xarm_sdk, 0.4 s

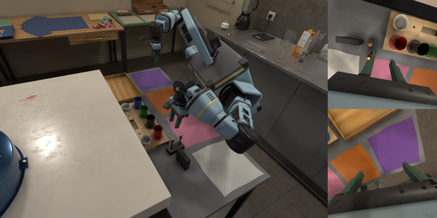R 419 -271 1007, 0 0 -100, 0 -100 0, 110. L 455 300 954, 10 2 -99, 23 -97 0, 42. Base. Camera 726 918 1604, -25 -72 -65, -96 27 7
right.set_servo_cartesian([418.5, -270.5, 1007.4, -179.9, 0.0, 0.0])
right.set_gripper_position(850)
left.set_servo_cartesian([454.5, 299.6, 954.3, 179.9, -6.0, 13.3])
left.set_gripper_position(323)
base.move(0.0, 0.0, 0.0)

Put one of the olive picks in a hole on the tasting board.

right.set_servo_cartesian([418.6, -270.7, 1007.3, -180.0, 0.0, 0.0])
left.set_servo_cartesian([429.9, 336.2, 943.3, 180.4, -5.8, 13.3])
base.move(0.1, -0.1, 0.0)
